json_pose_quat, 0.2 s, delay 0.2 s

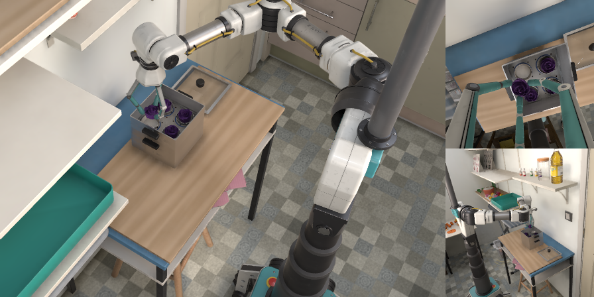R 613 -147 200, 0 0 -100, -85 -53 0, 38, tips 0 -25 199, 23 13 199, -21 12 199. Base. Camera 53 949 1640, 17 -58 -79, -92 -38 8
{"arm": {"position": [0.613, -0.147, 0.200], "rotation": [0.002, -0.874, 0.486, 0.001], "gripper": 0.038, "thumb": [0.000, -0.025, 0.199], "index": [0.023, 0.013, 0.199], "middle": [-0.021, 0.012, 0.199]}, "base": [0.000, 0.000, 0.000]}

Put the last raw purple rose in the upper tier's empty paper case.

{"arm": {"position": [0.627, -0.167, 0.197], "rotation": [0.000, -0.890, 0.455, -0.004], "gripper": 0.023, "thumb": [0.000, -0.023, 0.199], "index": [0.019, 0.011, 0.198], "middle": [-0.017, 0.010, 0.198]}}
